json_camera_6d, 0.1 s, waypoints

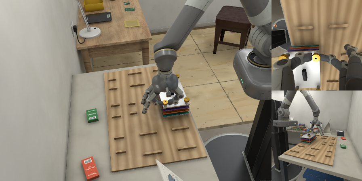R 134 62 1254, 7 76 65, -100 8 2, 18, tips 0 -24 157, 30 97 175, 0 18 160, -30 98 175. Base. Camera 966, -7 -76 -65
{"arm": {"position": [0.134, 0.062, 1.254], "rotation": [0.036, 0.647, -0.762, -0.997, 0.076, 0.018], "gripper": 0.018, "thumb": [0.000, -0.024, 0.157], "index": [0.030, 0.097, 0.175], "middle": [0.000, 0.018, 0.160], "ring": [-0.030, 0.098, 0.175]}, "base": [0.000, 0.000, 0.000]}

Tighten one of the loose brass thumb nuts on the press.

{"arm": {"position": [0.136, 0.061, 1.255], "rotation": [-0.381, 0.620, -0.686, -0.922, -0.199, 0.332], "gripper": 0.003, "thumb": [0.000, -0.015, 0.153], "index": [0.030, 0.095, 0.176], "middle": [0.000, 0.002, 0.152], "ring": [-0.030, 0.094, 0.176]}, "base": [0.000, 0.000, 0.000]}
